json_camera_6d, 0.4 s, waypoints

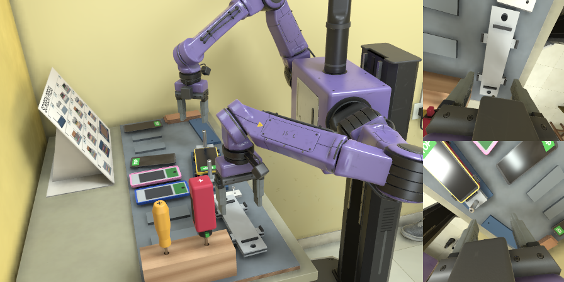R -57 -77 1342, 6 90 44, -93 -11 35, 66. L 67 145 965, 6 89 45, 95 -18 23, 77. Base. Camera 662, -6 -89 -45
{"right": {"position": [-0.057, -0.077, 1.342], "rotation": [-0.365, 0.430, -0.826, -0.929, -0.113, 0.352], "gripper": 0.066}, "left": {"position": [0.067, 0.145, 0.965], "rotation": [-0.291, -0.412, 0.863, 0.955, -0.183, 0.235], "gripper": 0.077}, "base": [0.000, 0.000, 0.000]}

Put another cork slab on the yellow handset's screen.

{"right": {"position": [-0.099, -0.143, 1.485], "rotation": [-0.782, 0.319, -0.535, -0.620, -0.318, 0.717], "gripper": 0.066}, "left": {"position": [0.066, 0.146, 0.964], "rotation": [-0.291, -0.412, 0.864, 0.955, -0.183, 0.235], "gripper": 0.077}, "base": [0.000, 0.000, 0.000]}
